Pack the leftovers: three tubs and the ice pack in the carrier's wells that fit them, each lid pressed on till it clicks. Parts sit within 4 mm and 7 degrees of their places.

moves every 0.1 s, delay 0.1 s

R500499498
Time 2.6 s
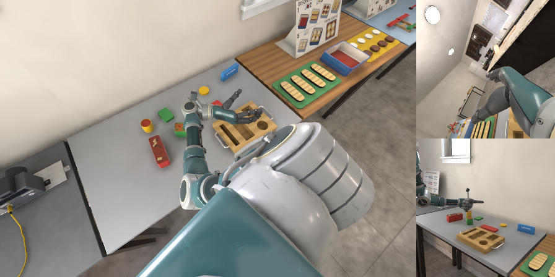C563 R537629354583483552553496415096t515488623i521606624m504606625r487607622l472604602e492629271

Re505502502
Re513505503
Re517507504
hold
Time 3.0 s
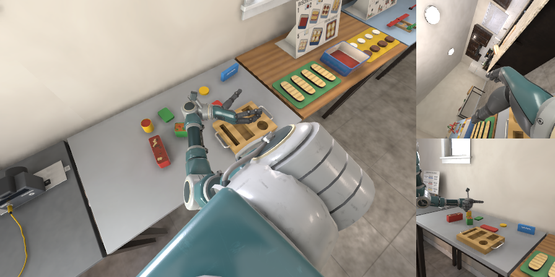C563 R537629354583483552553496415096t515488623i521606624m504606625r487607622l472604602e495630272

hold
hold
hold
B499496500
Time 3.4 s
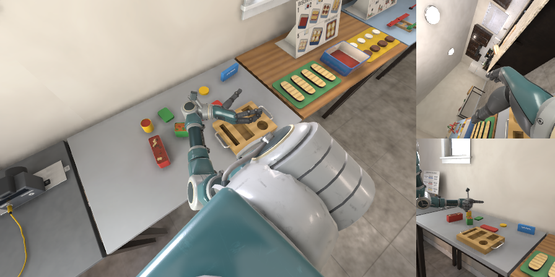C563 R537628354583483552553496415096t515488623i521606624m504606625r487607622l472604602e497631272

B498489500
B497479500
B495471500
B493463500
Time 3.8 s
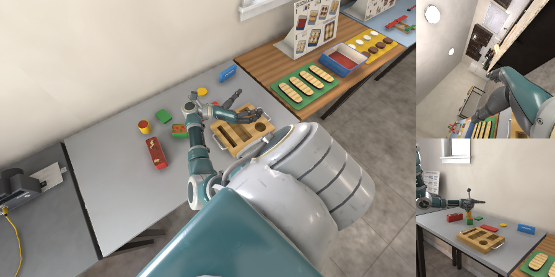C563 R537628354583482552553496415096t515488623i521606624m504606625r487607622l472604602e497631272

B492458500
R501500499 B492453500
B492450500
B491448500
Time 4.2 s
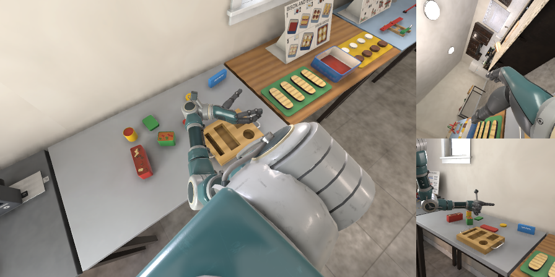C563 R537629354583483552553496415096t515488623i521606624m504606625r487607622l472604602e495631271

B491448499
B491450499
B492453500
B493458500
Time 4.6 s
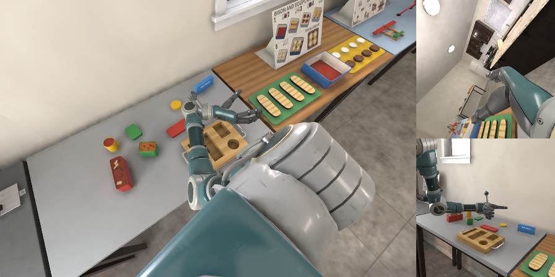C563 R537629354583483553553496415096t515488623i521606624m504606625r487607622l472604602e494631270

B494464500
B495471500
B496479500
B498488500
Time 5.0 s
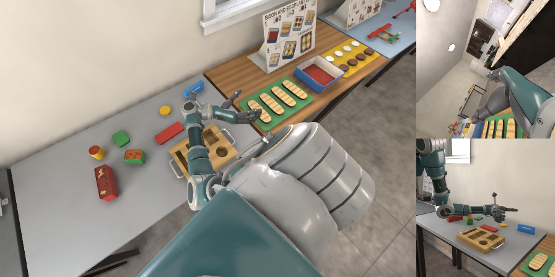C563 R536629353583483553553496415096t515488623i521606624m504606625r487607622l472604602e495631270

hold
hold
hold
hold
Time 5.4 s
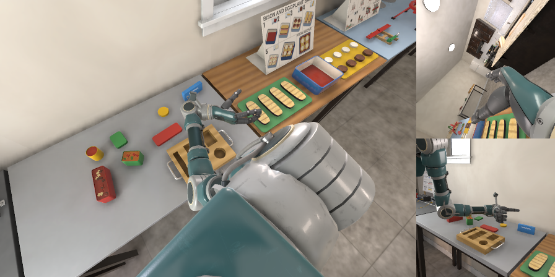C563 R536628353583482553553496415096t515488623i521606624m504606625r487607622l472604602e497631272

hold
hold
hold
hold
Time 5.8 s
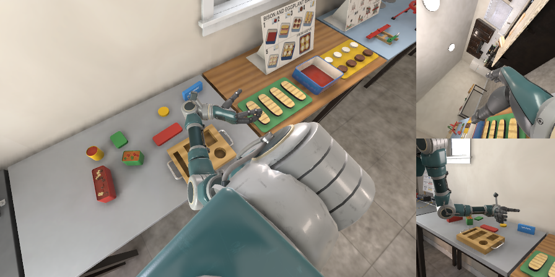C563 R537629354583483552553496415096t515488623i521606624m504606625r487607622l472604602e497631272

hold
R500499499
R501497502500499499500
R502493506500496497500
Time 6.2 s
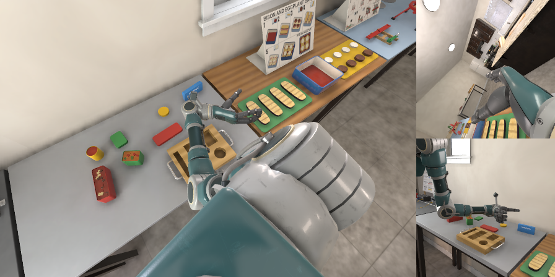C563 R537628354583483553553496415096t515488623i521606624m504606625r487607622l472604602e497631272

R502488511500494496500
R501483515500492494500e504501504
R500479520500490492500e504501504
R498475523500488490500e506501505
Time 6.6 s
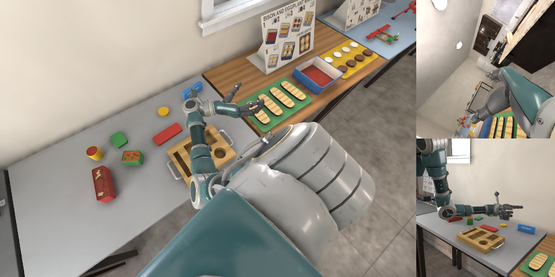C563 R537623360576477561560492421096t515488623i521606624m504606625r487607622l472604602e499631273

R496470526499487488500e509502505
R493466529498485486500e511502506
R488463531497484483500e512503506
R483461531496483481500e513503506
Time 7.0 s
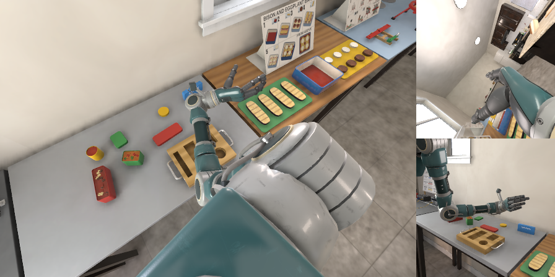C563 R534609373557466575572477435096t515488623i521606624m504606625r487607622l472604602e502632275

R477459531495483478500e515503507
R470459530493483475500e516502507
R464461528492484472500e518502508
R459464525491485470500e519502508
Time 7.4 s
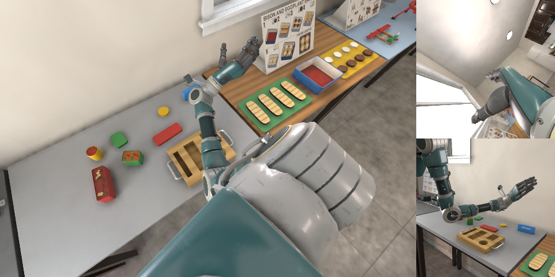C563 R521592388524460588573447456096t515488623i521606624m504606625r487607622l472604602e508633278

R455470523489487468500e519501508
R452477520489489465500e520501509
R451485517488491463500e522501509
R453494514487493462500e522500509
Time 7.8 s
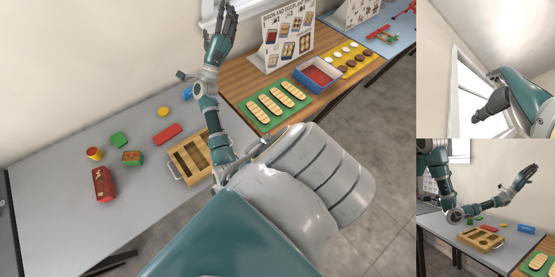C563 R501581399491472595544413479096t515488623i521606624m504606625r487607622l472604602e515633281

R457502511487496461500e523499509
R462510509487499460500e523498510
R470517508488502459500e524498510
R480521506488504459500e524497510
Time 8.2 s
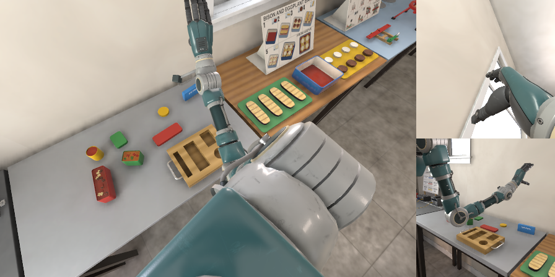C563 R482585404479501598489401499096t515488623i521606624m504606625r487607622l472604602e523633285

R490524505488507460500
R501525504489509461500
R510524502490511463500e524494511
R518520501490512467500e523494511
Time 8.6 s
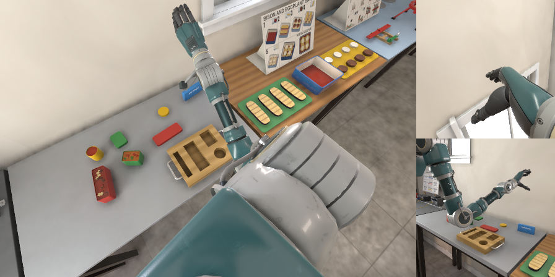C563 R481596407498525597437425518096t515488623i521606624m504606625r487607622l472604602e532632288

R519519501487511475500e519493513
R516520500483508486500e516491516
R511521499479506495500e514490518
R508522496477505499500e512489519
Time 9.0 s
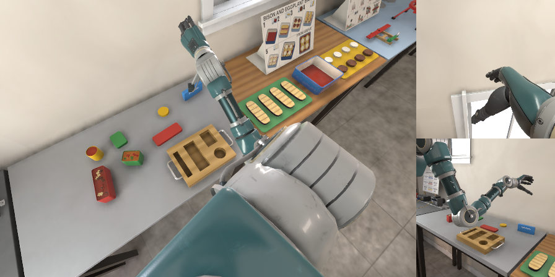C563 R489606408522542588421454541096t515488623i521606624m504606625r487607622l472604602e540629293

R508521493477505500500e510489518
R508520490478505500500e510489516
R508517488480505499500e509489515
R508514487482505499500e508490514
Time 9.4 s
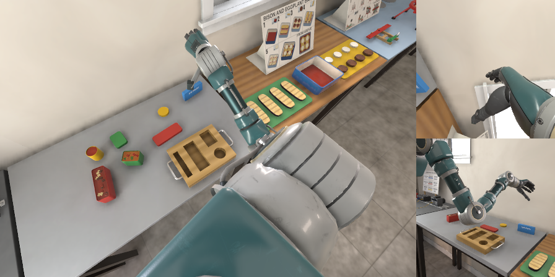C563 R493616404528568568425471560096t515488623i521606624m504606625r487607622l472604602e544625300

R508512486484505498500e508490513
R508510486485504498500e507491511
R508508487487504498500e506492510
R507506488489504498500e505493508
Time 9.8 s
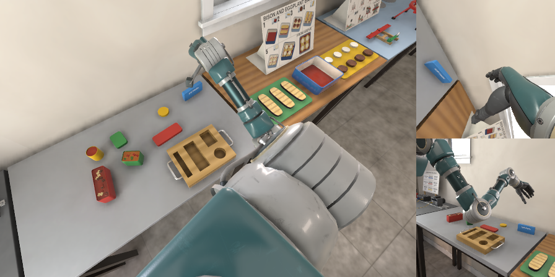C563 R497622398534580548429488569096t515488623i521606624m504606625r487607622l472604602e547621305

R506505490491503498500e504494507
R505503491493502498500e503496505
R504501493495502498500e502497503
R502500495e501498502
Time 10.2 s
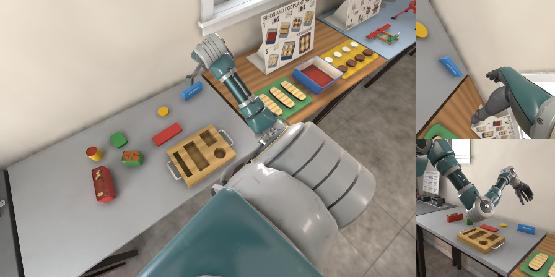C563 R499625394539585537432499573096t515488623i521606624m504606625r487607622l472604602e549619307

hold
hold
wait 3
R500498497
hold
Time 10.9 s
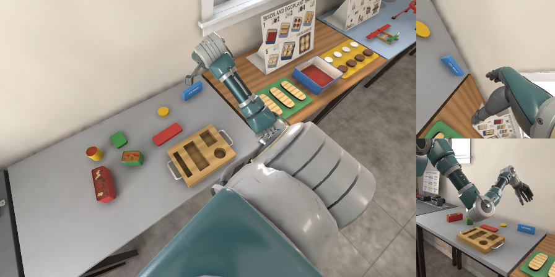C563 R500625393540585535432501574096t515488623i521606624m504606625r487607622l472604602e549619308

hold
hold
R500501499
R500507498e500507501
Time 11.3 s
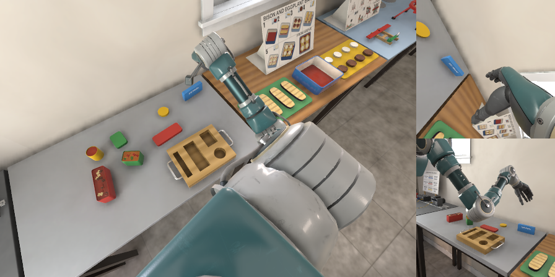C563 R500624393539585536432501574096t515488623i521606624m504606625r487607622l472604602e549619308

R500515498e500516501
R500522498e500522500
R500525499e501523499
R500526498e501523499
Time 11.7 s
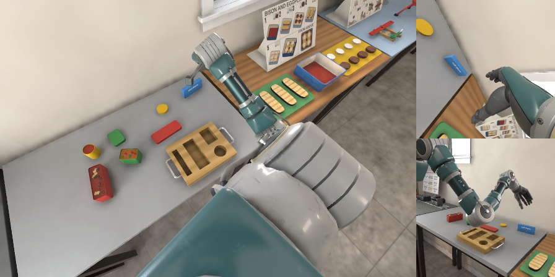C563 R500625393540585535432501574096t515488623i521606624m504606625r487607622l472604602e549618308

R500522498e500522500
R499517498e500520502
R499510499e500516504
Re500507503
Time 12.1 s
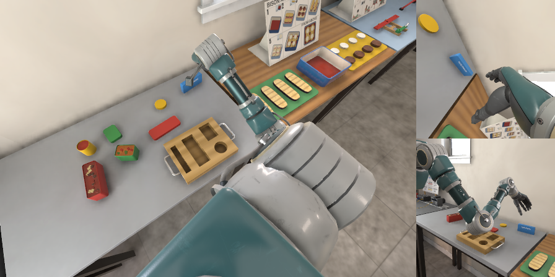C563 R499625393540585535432501574096t515488623i521606624m504606625r487607622l472604602e549618307

hold
hold
hold
hold
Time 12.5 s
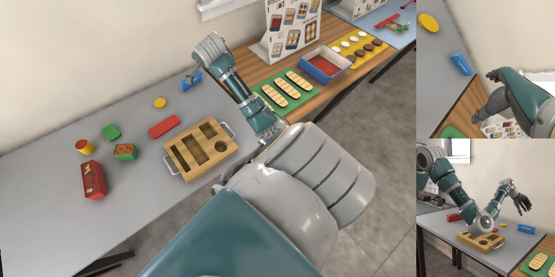C563 R499624393539585536432501574096t515488623i521606624m504606625r487607622l472604602e549618308

R500500498
Ri501500500r500494501l500499501
Ri502500500m501500500r500467498l502482507
Rm502500500r502439474l505451500
Ri502500500r502446453l507438474
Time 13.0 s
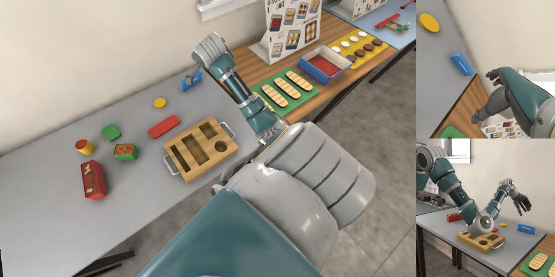C563 R500624393540585536432501574096t515488623i523605624m505606625r487582622l473592608e549619308

Rr504472453l505458452
Rr502494475l503486463
Rr500499493l500502483
Rr500500495l501501494
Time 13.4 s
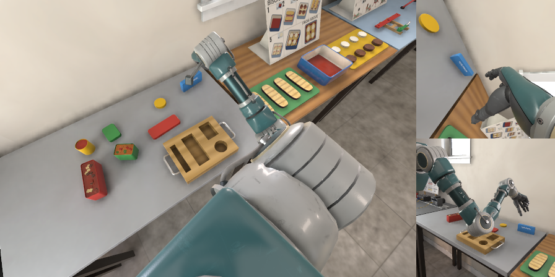C563 R500624393540585536432501574096t515488623i524605624m506606625r490540571l478538564e549619308

R499501500t500505501i500492501m500495500r500501495
R496504503t500510501i500486501m500489500
R490509508t500511501i500486500m500488500
R484515515t500513500i500489500m500488500
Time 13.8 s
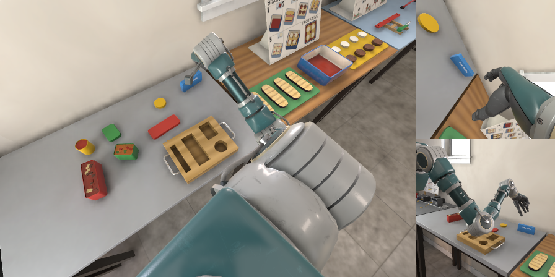C563 R498626394540585535432501574086t515495624i524594626m506598625r490540566l479539560e549619308

R479520520t500512500i500488500m500488500
R475524523t500512500i500487500m500488500
R473526525t500513500i500488500m500488500
R473527525t500511500i500495500m500488500
